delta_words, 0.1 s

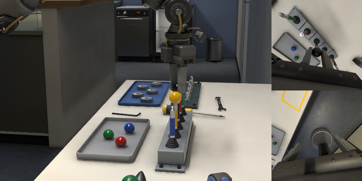R -401 184 952, 0 100 0, -82 0 -57, 110. L 113 290 1214, 0 100 0, 41 0 -91, 31. Camera 456, 0 24 97, 100 1 0

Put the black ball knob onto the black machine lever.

R right 1 L down 1 tipaway 1 cw 13 close 9
